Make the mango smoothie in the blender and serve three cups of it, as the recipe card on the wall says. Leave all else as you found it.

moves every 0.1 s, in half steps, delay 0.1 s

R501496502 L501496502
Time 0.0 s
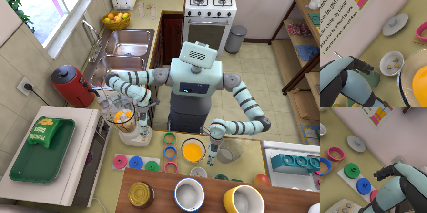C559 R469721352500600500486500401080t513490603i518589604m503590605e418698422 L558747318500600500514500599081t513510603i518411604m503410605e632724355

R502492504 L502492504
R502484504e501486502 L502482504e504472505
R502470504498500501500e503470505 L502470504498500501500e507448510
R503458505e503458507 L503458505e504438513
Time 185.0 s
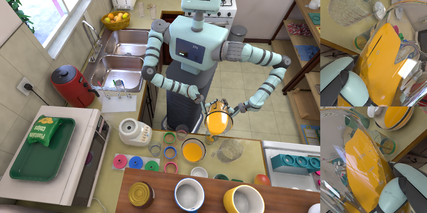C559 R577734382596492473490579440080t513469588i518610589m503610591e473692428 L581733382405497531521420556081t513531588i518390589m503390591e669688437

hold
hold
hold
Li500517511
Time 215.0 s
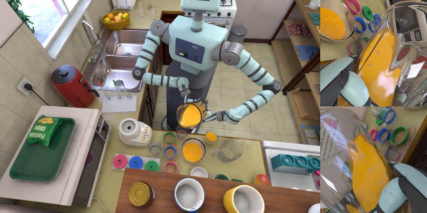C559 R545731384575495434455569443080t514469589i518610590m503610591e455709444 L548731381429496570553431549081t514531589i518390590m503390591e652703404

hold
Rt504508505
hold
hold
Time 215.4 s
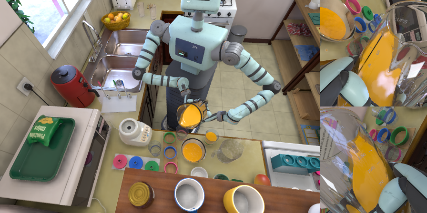C559 R545731384575495434455569443080t513469589i518610590m503610591e455709444 L548731381429496570553431549081t514531588i518390590m503390591e652703404

hold
hold
R512486491503500497500 L486486520503500495500
R513482493509500494500 L488482519506500492500
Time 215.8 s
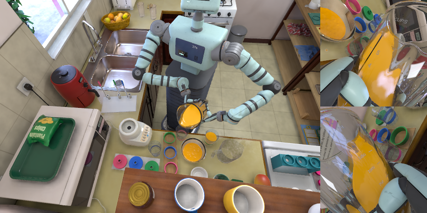C559 R545731384575495434456570444080t513469589i518610590m503610591e455709444 L548731381429496570552430549081t514531588i518390590m503390591e652703404

R513478493512500491500 L486478520510502490500
R513476493514500489500 L486476520511502487500
R512478491510500491500 L486478520508502490500
R512480491507500494500 L486480518505502493500i500518510
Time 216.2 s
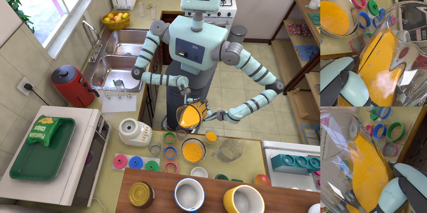C559 R546729384575495434461578450080t513469589i518610590m503610591e454707444 L548728381429495570546422542081t514531588i518390590m503390591e652698401

R512484491505500497500 L486484518503502495500
R512486491 L486486520501502496500
R512486491502500498500t505509506 L486486520
R512486491502500498500 L486484520500500498500
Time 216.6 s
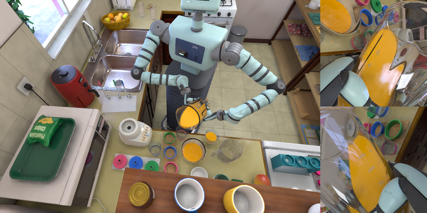C559 R545728384574495433464581453080t514469589i517610590m503610591e453706443 L548727381429495570544419539081t514531588i518390590m503390591e652696399

R512486491502500500500i502486509 L486484518502500498500
R510486491502500500500
R510486491502500500500 L486486518500502498500
R512486491502500500500 L486484518501502496500
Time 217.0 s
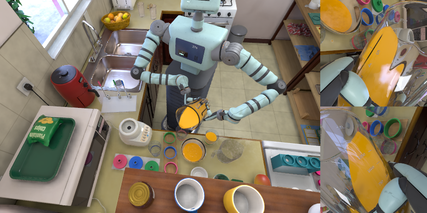C559 R545727384574495433465582455080t514469589i518610589m503610591e453706443 L548727381428495570542418538081t515531588i517390590m503390591e652695398

R512486491502500500500i502485509
R510486491502500498500 L486486520500502498500
R510486491502500498500 L486486520500502498500i501517510
R512486491502500500500 L486484520501500496500
